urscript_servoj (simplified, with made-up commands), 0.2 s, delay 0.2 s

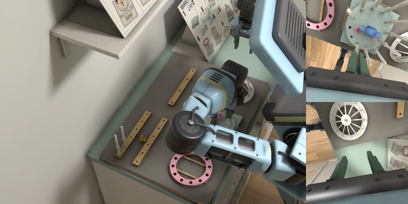R joints 133 58 -88 124 103 -97 -24, 416 -252 978, 0 0 -100, 100 1 0, 52. L joints 141 25 -97 127 107 -81 109, 344 61 954, 0 0 -100, 16 -99 0, 6. Torso joints 365. Base. Camera 41 997 2196, 35 -53 -77, -87 -49 -6
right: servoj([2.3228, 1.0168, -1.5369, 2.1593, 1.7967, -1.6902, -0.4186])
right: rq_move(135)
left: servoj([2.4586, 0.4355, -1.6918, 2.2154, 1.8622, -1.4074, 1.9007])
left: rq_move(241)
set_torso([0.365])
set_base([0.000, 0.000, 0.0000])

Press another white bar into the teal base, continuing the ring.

left: servoj([2.4323, 0.4315, -1.7158, 2.2223, 1.8213, -1.3905, 1.9105])
left: rq_move(255)
